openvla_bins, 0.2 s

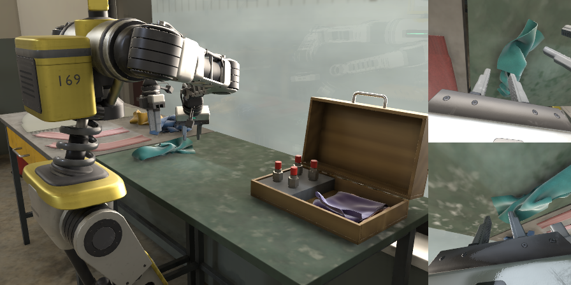R -80 -23 1446, -7 71 70, -99 5 -15, 38. L -214 -53 1480, 8 98 17, 54 10 -83, 40. Base. Camera 1207, -1 -96 -28

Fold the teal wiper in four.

128 130 130 131 127 126 87 128 130 129 119 128 122 93 128 128 128
